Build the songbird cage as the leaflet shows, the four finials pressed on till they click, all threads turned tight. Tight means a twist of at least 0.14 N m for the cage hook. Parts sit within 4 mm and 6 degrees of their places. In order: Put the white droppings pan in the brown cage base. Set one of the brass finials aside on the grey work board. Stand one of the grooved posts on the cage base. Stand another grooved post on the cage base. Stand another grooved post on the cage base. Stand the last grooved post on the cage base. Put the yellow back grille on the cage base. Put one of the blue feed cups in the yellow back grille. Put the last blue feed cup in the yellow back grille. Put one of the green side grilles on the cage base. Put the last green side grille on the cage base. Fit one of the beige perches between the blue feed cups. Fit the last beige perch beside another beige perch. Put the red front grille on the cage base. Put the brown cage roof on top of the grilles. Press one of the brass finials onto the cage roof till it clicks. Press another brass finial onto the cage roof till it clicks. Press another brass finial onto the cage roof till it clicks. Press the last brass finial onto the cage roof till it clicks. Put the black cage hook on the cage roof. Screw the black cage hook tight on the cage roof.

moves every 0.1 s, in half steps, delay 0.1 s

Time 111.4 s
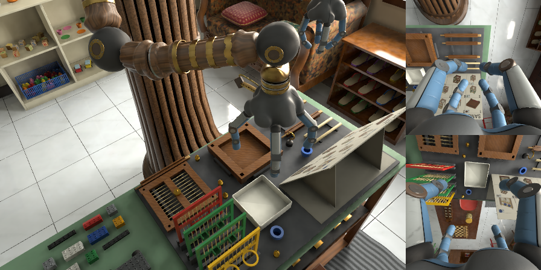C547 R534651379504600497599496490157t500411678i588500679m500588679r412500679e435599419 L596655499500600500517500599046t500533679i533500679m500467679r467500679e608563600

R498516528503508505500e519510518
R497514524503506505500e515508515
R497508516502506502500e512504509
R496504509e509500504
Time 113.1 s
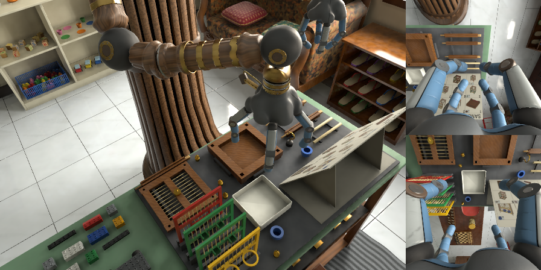C547 R534655385500600500599500483157t500411678i588500679m500588679r412500679e439602425 L596655499500600500517500599046t500533679i533500679m500467679r467500679e608563600

Re506508491 L496496501e505510497
R496496501e508512491 Le507510497
Re508512491 Le507512497
Re508516489 Le507516497
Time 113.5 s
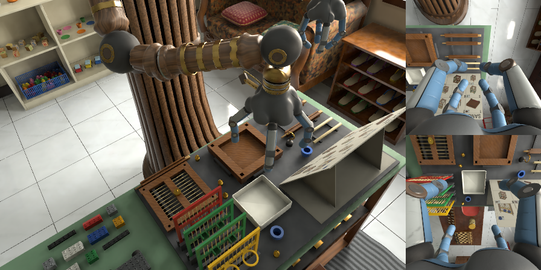C547 R534654385500600500599500483157t500411678i588500679m500588679r412500679e439605425 L596654499500600500517500599046t500533679i533500679m500467679r467500679e608564601

Re509518488 Le507518497
Re509520488 Le509518496
Re509522486 Le509520496
Re512524484 Le509522496
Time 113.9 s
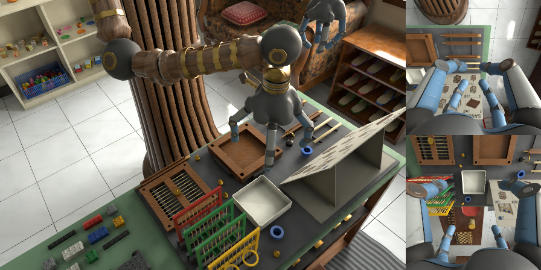C547 R534654385500600500599500483157t500411678i588500679m500588679r412500679e439610423 L596654499500600500517500599046t500533679i533500679m500467679r467500679e609568601

Re512524484 Le509522496
Re511524486 Le509522496
Re511524486 Le509522496
Re508520479 Le509522496
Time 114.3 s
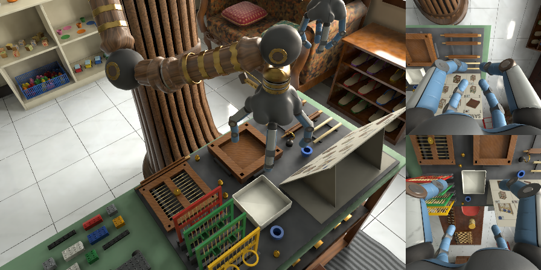C547 R534654385500600500599500483157t500411678i588500679m500588679r412500679e440616421 L596654499500600500517500599046t500533679i533500679m500467679r467500679e611573601

Re501510465 L498498500e509522496
Re495502456 Le509522494
Re495500456 Le509522494
Re496500458 Le509522496
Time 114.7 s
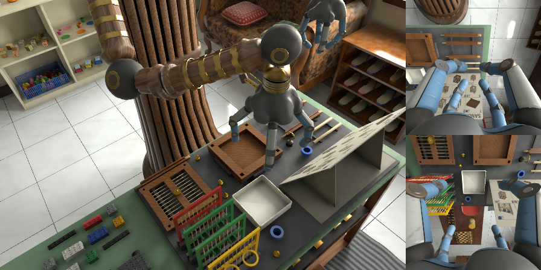C547 R534654385500600499599500483157t500411678i588500679m500588679r412500679e439620412 L596654499500600500517500599046t500533679i533500679m500467679r467500679e613579601

Re498500461 Le509522496
Re499502465 Le509522494
Re502504470 Le509520494
Re504504472 Le509520494
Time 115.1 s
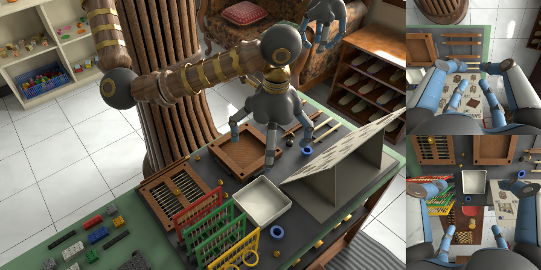C547 R534654385500600499599500483157t500411678i588500679m500588679r412500679e438620406 L596654499500600500517500599046t500533679i533500679m500467679r467500679e614582601

R496500499e503506474 Le509520494
Re503504478 L496500501e508516493
Re503500484 Le506512493
Re504498489 Le504508493
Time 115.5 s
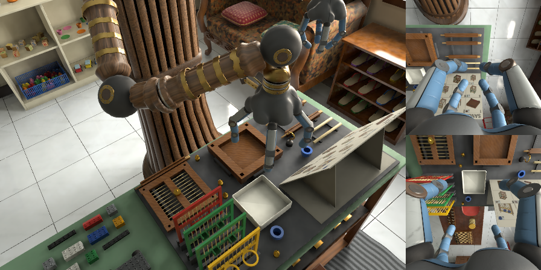C547 R534654385500600500599500483157t500411678i588500679m500588679r412500679e437622401 L596654499500600500517500599046t500533679i533500679m500467679r467500679e615586601

hold
hold
hold
hold
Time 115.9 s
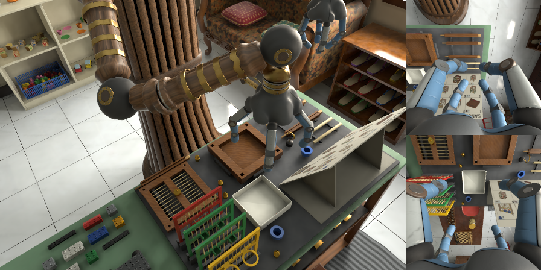C547 R534654385500600500599500483157t500411678i588500679m500588679r412500679e437622400 L596654499500600500517500599046t500533679i533500679m500467679r467500679e616587601

R498508502500502500500e501498494
R498520502500506500500e496494491
R496536499500512500500e486490489
R496552499500516500500e481484486
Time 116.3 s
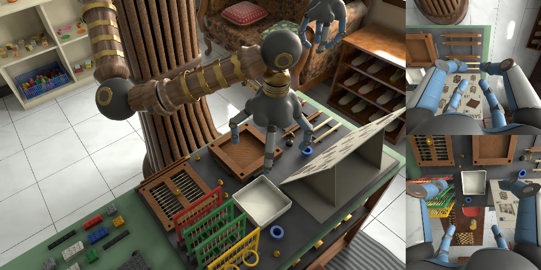C547 R534658385500600500598500480157t500411678i588500679m500588679r412500679e437622399 L596654499500600500517500599046t500533679i533500679m500467679r467500679e616588601

R496572501500522500500e477482483
R498586502500526498500e481484486
R498592500500528498500e489508504
R498594502500530498500e497534522
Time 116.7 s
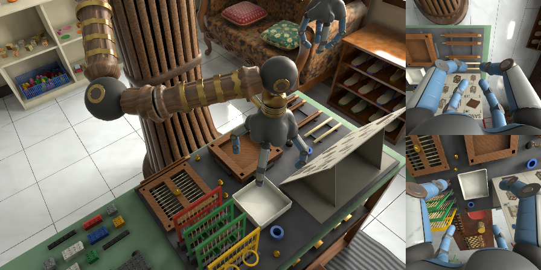C547 R534675385499600500593501463157t500411678i588500679m500588679r412500679e432618396 L596654499500600500517500599046t500533679i533500679m500467679r467500679e616588601

R497596504500530498500e502544531
R498594502500530498500e505542534
R498594502500528500500e507540534
R498590502498526500500e510538533
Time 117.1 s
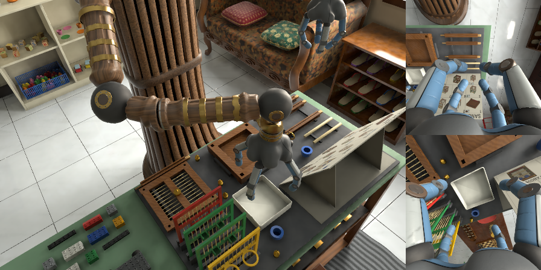C547 R534696385499600501582501442157t500411678i588500679m500588679r412500679e431627402 L596654499500600500517500599046t500533679i533500679m500467679r467500679e616587601

R498578502498524500500e508530528
R498560502498520498500e510522522
R498540502498512498500
R498522502498506500500
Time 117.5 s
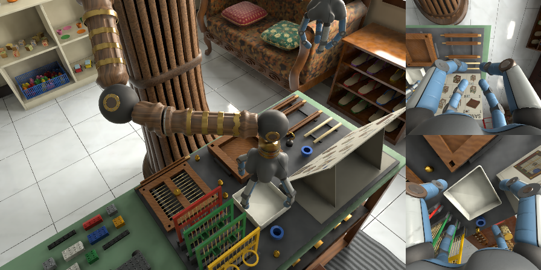C547 R534712386499600500571501429157t500411678i588500679m500588679r412500679e433634408 L596655499500600500517500599046t500533679i533500679m500467679r467500679e616587601

R498508502
hold
hold
hold
R496506499
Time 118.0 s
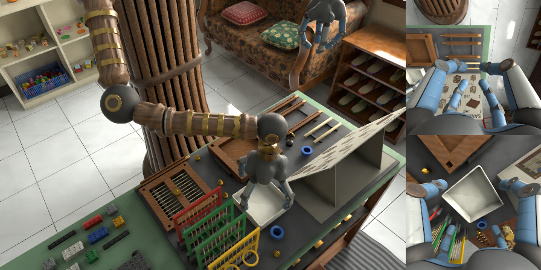C547 R534715386499600500569500428157t500411678i588500679m500588679r412500679e433635409 L596655499500600500517500599046t500533679i533500679m500467679r467500679e616587601

R496514499
R498526502
R498538502
R498544502
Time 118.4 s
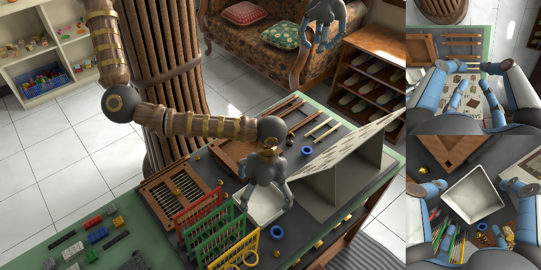C547 R534718386499600500569500428157t500411678i588500679m500588679r412500679e434636410 L596655499500600500517500599046t500533679i533500679m500467679r467500679e616587601

R498542502
R498532502500500498500
R496522499
R496512499
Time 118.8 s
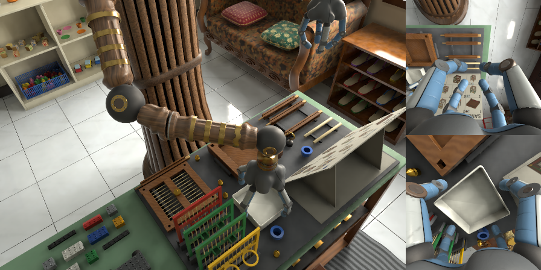C547 R535727386499600500570501428157t500411678i588500679m500588679r412500679e435638413 L596655499500600500517500599046t500533679i533500679m500467679r467500679e616587601

R498504502e507494495
Re508494493
hold
hold
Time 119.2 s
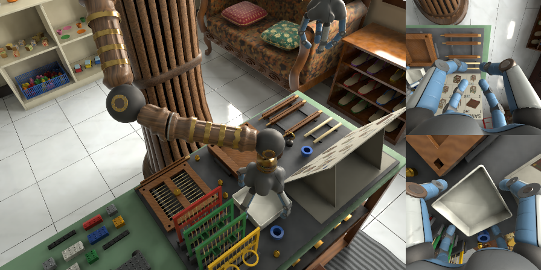C547 R534729386500600500570500428157t500411678i588500679m500588679r412500679e435638413 L596655499500600500517500599046t500533679i533500679m500467679r467500679e616587601

hold
Rt500509500i495500500m500495500r505500500
hold
Rt500506500i495500500m500495500r505500500
Ri495500500m500494500r506500500
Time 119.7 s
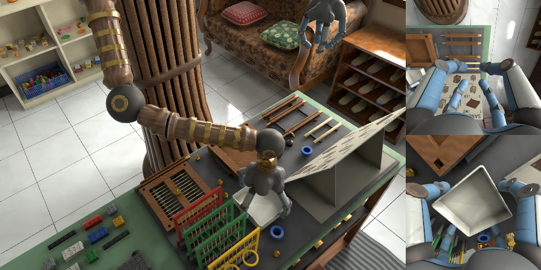C547 R534729386500600500570500428146t500419678i584500679m500585679r415500679e435638413 L596655499500600500517500599046t500533679i533500679m500467679r467500679e616587601

Rt500495500i495500500m500499500
Ri494500500r501500500
Rt500501501m500494501r506500501
Rt500508501i488500501m500487501r513500501
Rt500512500i483500500m500481500r519500500
Ri483501500
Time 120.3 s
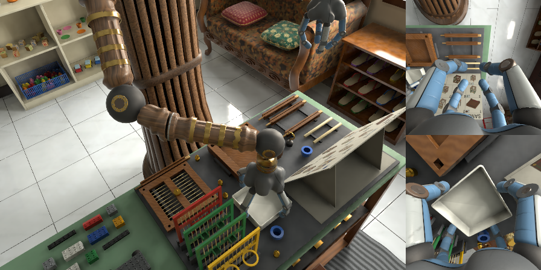C547 R534729386500600500570500428144t500418679i581499679m500582679r418499679e435638413 L596655499500600500517500599046t500533679i533500679m500467679r467500679e616588601

hold
R498494502
R496484501
R495470503
R492458511
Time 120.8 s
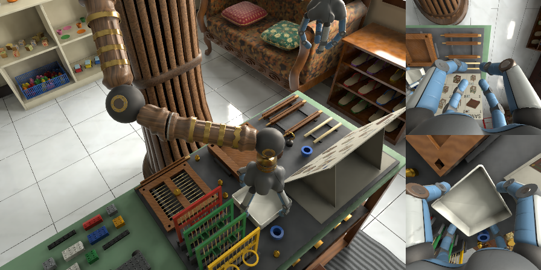C547 R534728386500600500570500428142t500419679i581499679m500581679r419499679e435638412 L596655499500600500517500599046t500533679i533500679m500467679r467500679e616588601

R489446522
R482444539e478500496
R474452556e473508503
R467468571e468520516
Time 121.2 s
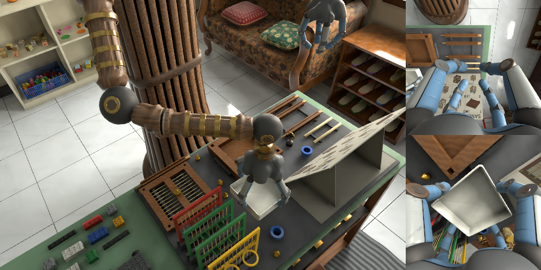C547 R532717391500600500569500428142t500419679i581499679m500581679r419499679e430638412 L596655499500600500517500599046t500533679i533500679m500467679r467500679e616588601

R462484584e466528528
R462496594e468532534
R467502599e473532539
R477504599e484530539
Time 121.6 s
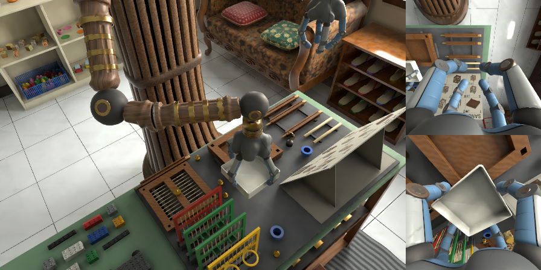C547 R525712408501600500570499428142t500419679i581499679m500581679r419499679e421644418 L596655499500600500517500599046t500533679i533500679m500467679r467500679e616588601

R487504600e499526536
R498506596e510524533
R507508585e519520528
R510510570e522514523
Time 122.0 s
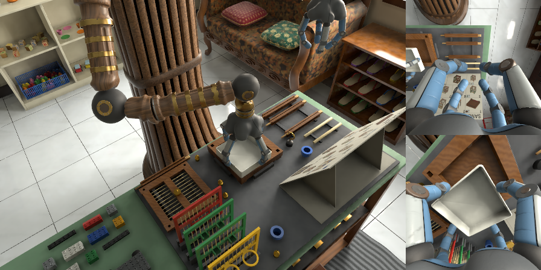C547 R523713430500600500570499428142t500419679i581499679m500581679r419499679e418651426 L596655499500600500517500599046t500533679i533500679m500467679r467500679e616588601

R510512551e519510518
R506510532e512508513
R501508515e505504505
R497504504 L496498499
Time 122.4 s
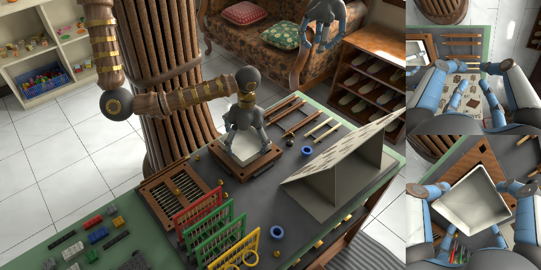C547 R525716442500600500570500428142t500419679i581499679m500581679r419499679e422654431 L596655499500600500517500599046t500533679i533500679m500467679r467500679e616588601

hold
hold
hold
R498500500500502500500
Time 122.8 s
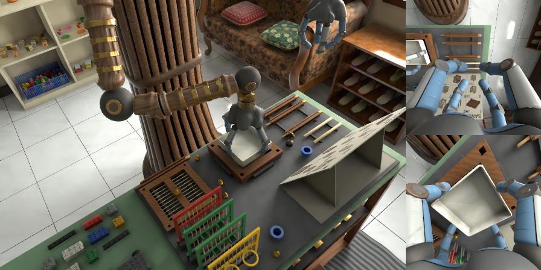C547 R525717442500600500570500428142t500419679i581499679m500581679r419499679e422654431 L596655499500600500517500599046t500533679i533500679m500467679r467500679e616588600

R500504500i483502500r517502500
R500510502
R498514500
R496516499502502500500
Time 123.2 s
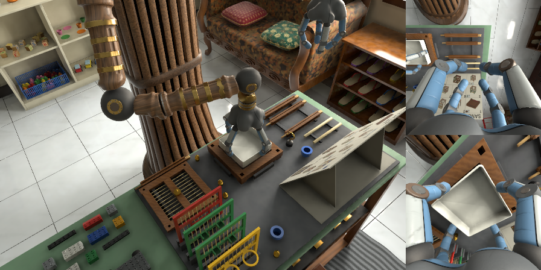C547 R526719442499600500569500428142t500419679i581499679m500581679r419499679e422654432 L596655499500600500517500599046t500533679i533500679m500467679r467500679e616588600

R498516502
R498516502
R498516502
R498512502
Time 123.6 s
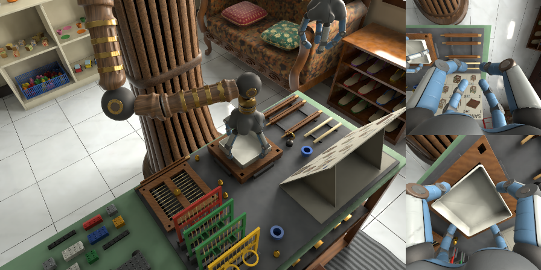C547 R526723442499600501568501427142t500419679i581499679m500581679r419499679e422655433 L596655499500600500517500599046t500533679i533500679m500467679r467500679e616588600

R498506502
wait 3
Rt500504500i492501500m500492500r509501500
Rt500501500i500500501m500500501r500500501
Rt500499500i501500500m500501500r499500500
Rt500498500i501500500m500501500r498500500
R496500499t500498500i502500500m500501500r498500500
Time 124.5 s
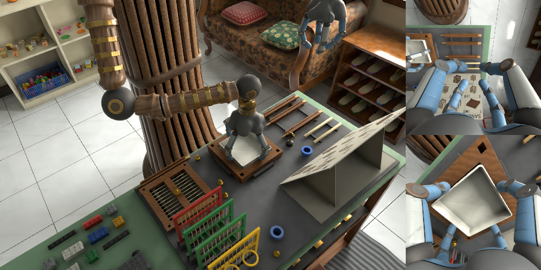C547 R526724442499600501568501427145t500418679i582499679m500583679r417499679e422655433 L596655499500600500517500599046t500533679i533500679m500467679r467500679e616588600

Rt500497500i503500500m500502500r498500500
Rt500492500i508500500m500508500r493500500
Rt500493500m500507500
Rt500496500i505501500
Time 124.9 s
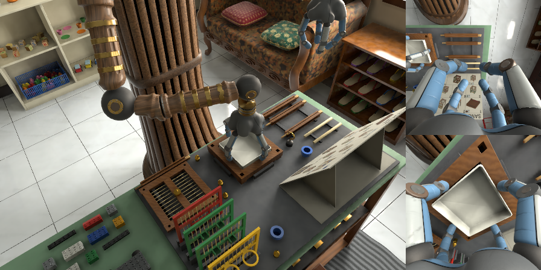C547 R526724442499600501568501427156t500411679i588499679m500588679r412499679e422655433 L596655499500600500517500599046t500533679i533500679m500467679r467500679e616588600

hold
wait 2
R498496502
R498494502
R496488501
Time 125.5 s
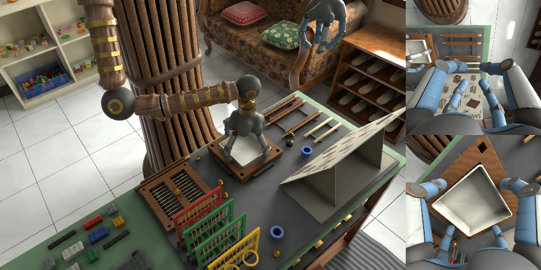C547 R526724442499600501568501427161t500410679i590500679m500590679r410499679e422655433 L596655499500600500517500599046t500533679i533500679m500467679r467500679e616588600

R494478499
R486472499
R472470498e478494489
R451472498e459494489
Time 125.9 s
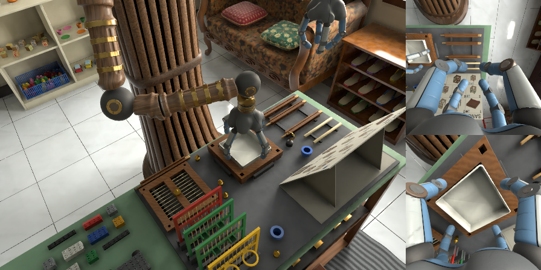C547 R525720442499600501568501427161t500410679i590500679m500590679r410499679e421655433 L596655499500600500517500599046t500533679i533500679m500467679r467500679e616588600

R433480496e442496494
R427488495500500500500
R430494494
R444500496
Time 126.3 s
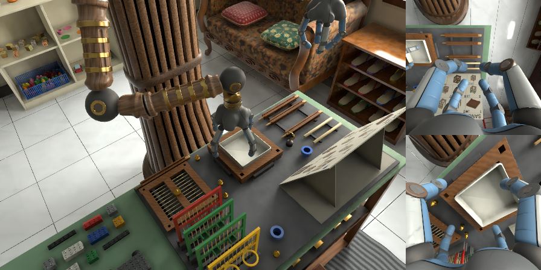C547 R512716442500600501568500427161t500410679i590500679m500590679r410499679e408654431 L596655499500600500517500599046t500533679i533500679m500467679r467500679e616588600

R464502499
R480500500
hold
hold
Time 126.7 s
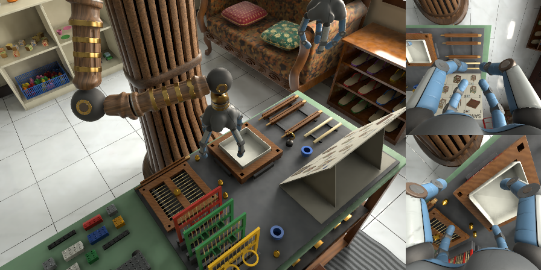C547 R503716441500600501568500427161t500410679i590500679m500590679r409499679e400652431 L596655499500600500517500599046t500533679i533500679m500467679r467500679e616588601

hold
Rt500510501i493500501m500493501r507501501
hold
Rt500510501i498500502m500493501r507500501
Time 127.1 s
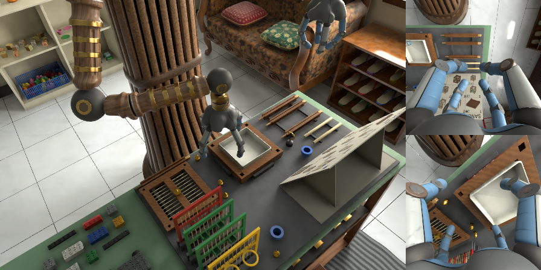C547 R503716441500600501568501427153t500415680i588500680m500587680r412500680e400652431 L596655499500600500517500599046t500533679i533500679m500467679r467500679e616588600

Rt500510501i493500501m500493501r507500501
Rt500510501i493500501m500493501r507500501
Rt500510500m500493500r507500500
Rt500510500i493500500m500493500r507500500
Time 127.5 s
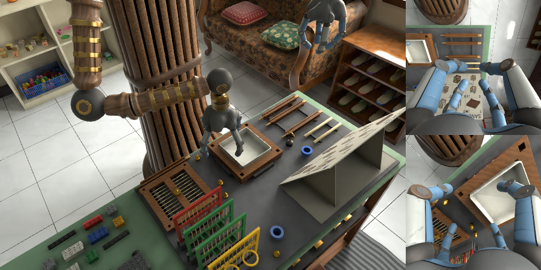C547 R503716441500600501568501427134t500426681i581500681m500580681r420500681e400652431 L596655499500600500517500599046t500533679i533500679m500467679r467500679e616588600

Rt500509500i493500500m500493500r507500500
Rt500507500i493500500m500493500r507500500
Rt500507500i493500500m500493500r507500500
Rt500507500i493500500m500493500r506500500
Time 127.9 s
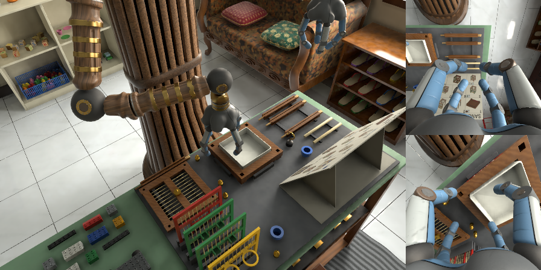C547 R503716441500600501568501427115t500437681i574500681m500572681r428500681e400652431 L596655499500600500517500599046t500533679i533500679m500467679r467500679e616588600

Rt500507500i493500499m500494500r505500500
Rt500507500i493500499m500495500r505500500
Rt500507500i493500499m500495500r505500500
Rt500507500i493500499m500495500r505500500
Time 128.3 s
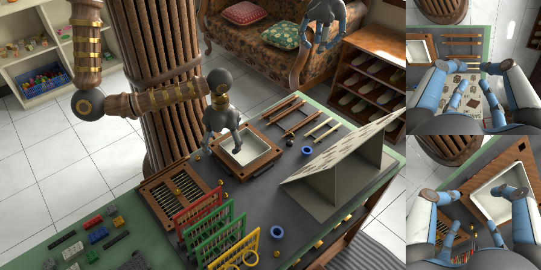C547 R503716441500600501568501427099t500446681i565500680m500565681r434500681e400652431 L596655499500600500517500599046t500533679i533500679m500467679r467500679e616588600

Rt500507500i493500499m500495500r505500500
Rt500507499i493500499m500495500r504500500
Rt500507499i493500499m500495500r504500500
Rt500507499i493500499m500495500r504500500
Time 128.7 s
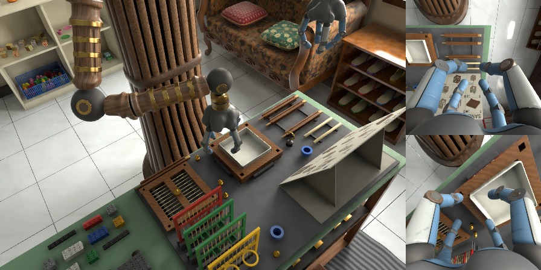C547 R503716441500600501568501427085t500455680i557500679m500559681r440500681e400652431 L596655499500600500517500599046t500533679i533500679m500467679r467500679e616588600

Rt500507499i493500498m500495500r504500500
Rt500506499i493500498m500495500r504500500
Ri493500498m500495500r504500500
Ri493500498m500495500r504500500
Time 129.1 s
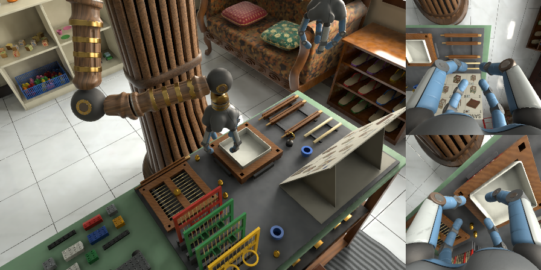C547 R503716441500600501568501427070t500463679i549500677m500553681r444500681e400652431 L596655499500600500517500599046t500533679i533500679m500467679r467500679e616588600

Ri494500498m500495500r504500500
Ri494500498m500495499r504500500
Ri494500498m500495499r504500500
Ri494500498m500495499r505500500
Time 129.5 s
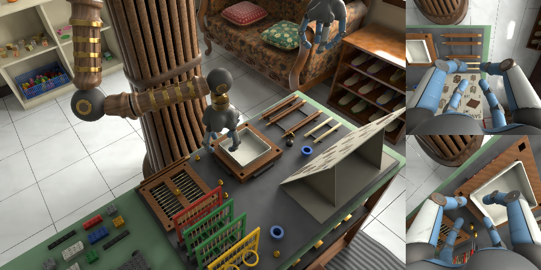C547 R503716441500600501568501427063t500465679i541500675m500548681r449500681e400652431 L596655499500600500517500599046t500533679i533500679m500467679r467500679e616588600

Ri494500498m500496500r505500500
Ri494500498m500496500r505500500
Ri494500497m500496499r505500499
Ri494500497m500495499r505500499
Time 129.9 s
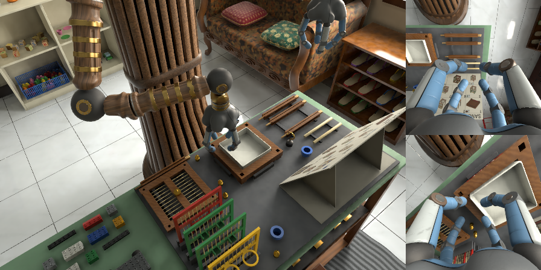C547 R503716441500600501568501427058t500465679i534500673m500543680r454500681e400652431 L596655499500600500517500599046t500533679i533500679m500467679r467500679e616588600

Ri494500497m500495499r505500499
Ri494500497r505500499
Ri494500497m500496500r505500499
Ri494500497r505500499
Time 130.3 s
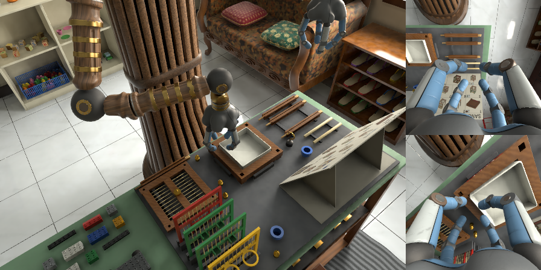C547 R503716441500600501568501427052t500465679i527500669m500537679r460500680e400652431 L596655499500600500517500599046t500533679i533500679m500467679r467500679e616588600

Ri494500497
Ri494500497
Ri495500497
Ri495500496
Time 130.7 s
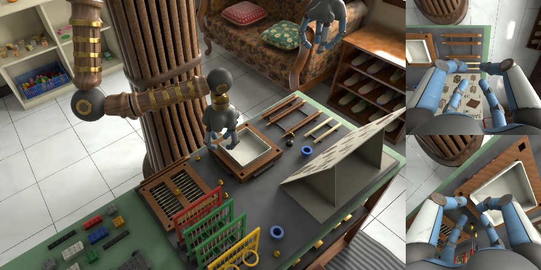C547 R503716441500600501568501427050t500465679i520500666m500535679r464500679e400652431 L596655499500600500517500599046t500533679i533500679m500467679r467500679e616588600

Ri495500496
Ri495500496
Ri495500496
Ri495500496
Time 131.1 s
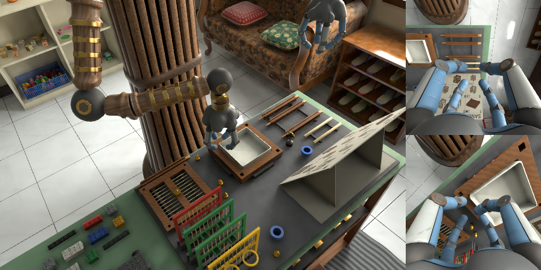C547 R503716441500600501568501427050t500465679i514500661m500534679r465500679e400652431 L596655499500600500517500599046t500533679i533500679m500467679r467500679e616588600

Ri495500496r503500500
Ri495500496r506500498
Ri495500496r507500498
Ri495500496r506500497
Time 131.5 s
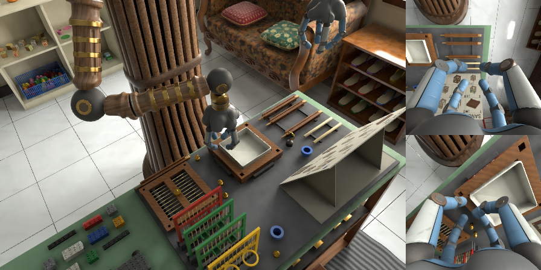C547 R503716441500600501568501427050t500465679i509500657m500534679r467500678e400652431 L596655499500600500517500599046t500533679i533500679m500467679r467500679e616588600

Ri495500496r506500497
Ri496500496r506500497
Ri496500496r506500497
Ri496500496r506500497
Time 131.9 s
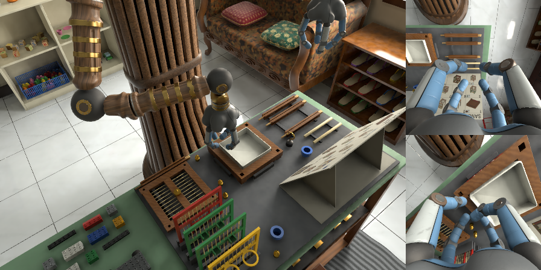C547 R503716441500600501568501427050t500465679i503500652m500534679r475500675e400652431 L596655499500600500517500599046t500533679i533500679m500467679r467500679e616588600

Ri496500496r506500497
Ri496500496r506500497
Ri496500495r506500496
Ri496500495r506500496
